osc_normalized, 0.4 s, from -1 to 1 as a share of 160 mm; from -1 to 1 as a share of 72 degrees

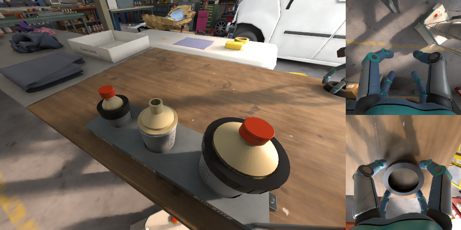R 267 -733 17, 0 0 -100, -1 -100 0, 88, tips 0 -52 123, 50 0 123, 0 50 123, -50 0 123. L 350 380 217, 0 0 -100, 0 -100 0, 58, tips 0 35 123, 35 0 123, 0 -36 123, -36 0 123. Base. Head -21 46. Camera 151 -29 248, 65 -25 -72, -36 -93 0

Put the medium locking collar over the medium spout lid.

[0.000, 0.001, -0.012, 0.000, 0.000, 0.000, -0.03, 0.000, 0.063, -0.004, 0.016, 0.000, 0.001, 0.000, 0.011, 0.000, -0.016, 0.000, 0.000, 0.000, 0.000, 0.000, 0.000, 0.000, 0.000, 0.08, 0.000, 0.000, 0.000, 0.000, 0.000, 0.000, 0.000, 0.000, 0.000, 0.000, 0.000, 0.000, 0.000, 0.000, 0.000, 0.000, 0.000]
